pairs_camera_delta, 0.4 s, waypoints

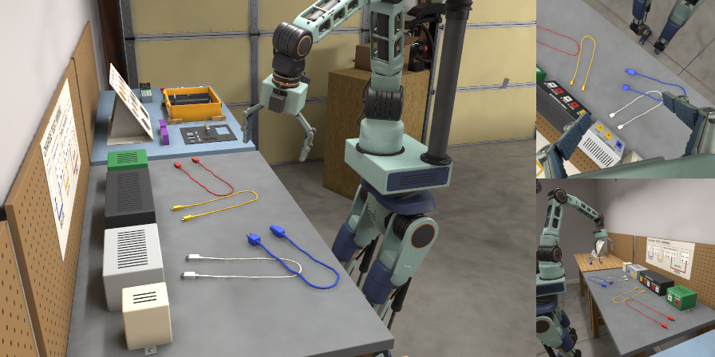R 15 -70 1248, -14 82 56, 92 32 -24, 138. Base. Camera 1590, 0 -91 -40

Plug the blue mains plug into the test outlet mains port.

position x=-8 y=+62 z=+28 rotation rx=+25.7 ry=-22.1 rz=-10.2 | base forward=+0 left=+0 turn_left=+0.0
